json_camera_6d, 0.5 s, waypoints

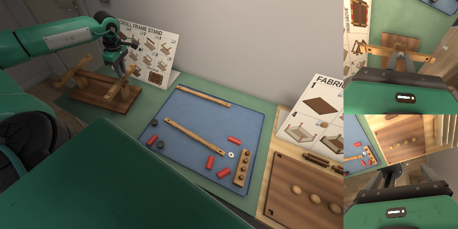R 500 109 248, 0 60 80, 80 47 -36, 110. L -229 -191 714, 0 60 80, -33 76 -57, 23. Base. Head 37 53. Camera 652, 0 -60 -80
{"right": {"position": [0.500, 0.109, 0.248], "rotation": [0.596, -0.639, 0.485, 0.803, 0.475, -0.361], "gripper": 0.110}, "left": {"position": [-0.229, -0.191, 0.714], "rotation": [0.945, 0.264, -0.195, -0.328, 0.756, -0.567], "gripper": 0.023}, "base": [0.000, 0.000, 0.000], "head": [0.639, 0.921]}

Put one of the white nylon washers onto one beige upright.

{"right": {"position": [0.500, 0.109, 0.248], "rotation": [0.596, -0.640, 0.484, 0.803, 0.475, -0.360], "gripper": 0.110}, "left": {"position": [-0.241, -0.190, 0.722], "rotation": [0.945, 0.262, -0.197, -0.328, 0.751, -0.573], "gripper": 0.000}, "base": [0.000, 0.000, 0.000], "head": [0.636, 0.921]}
